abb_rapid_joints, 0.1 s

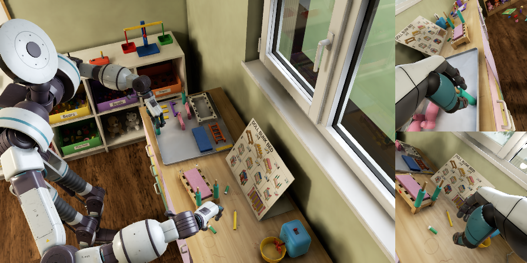R joints 62 52 -39 89 87 -57 -35, 779 -301 208, 11 14 -98, 61 77 18, 40, tips 22 27 153, 34 88 154, 9 88 154. L joints -12 55 15 123 72 -55 -32, 438 403 86, 1 0 -100, -72 69 -1, 18, tips 22 -37 154, 34 -76 155, 9 -76 155. Torso joints 495. Base. Camera 843 -1106 1564, -8 70 -71, 100 6 -5
T_ROB_R: MoveAbsJ [62.0,51.6,-38.8,89.0,87.1,-57.1,-35.1], vmax, fine, tool0;
T_ROB_R: g_MoveTo 40.4;
T_ROB_R: Set_thumb [21.5,27.3,153.5];
T_ROB_R: Set_index [33.8,87.9,154.3];
T_ROB_R: Set_middle [9.0,88.3,154.4];
T_ROB_L: MoveAbsJ [-11.8,55.1,15.3,122.5,72.1,-55.0,-31.7], vmax, fine, tool0;
T_ROB_L: g_MoveTo 18.1;
T_ROB_L: Set_thumb [21.6,-37.1,153.7];
T_ROB_L: Set_index [33.8,-75.5,154.7];
T_ROB_L: Set_middle [8.6,-75.7,154.6];
Set_torso [495.3];
Set_base [0.0,0.0,0.0];

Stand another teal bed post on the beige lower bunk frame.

T_ROB_R: g_MoveTo 40.0;
T_ROB_R: Set_thumb [21.3,27.5,153.5];
T_ROB_R: Set_index [33.7,88.0,154.2];
T_ROB_R: Set_middle [8.8,88.0,154.5];
T_ROB_L: g_MoveTo 1.1;
T_ROB_L: Set_thumb [22.6,-53.1,148.7];
T_ROB_L: Set_index [32.8,-71.5,152.7];
T_ROB_L: Set_middle [8.6,-71.7,151.6];
Set_base [0.0,0.1,0.0];
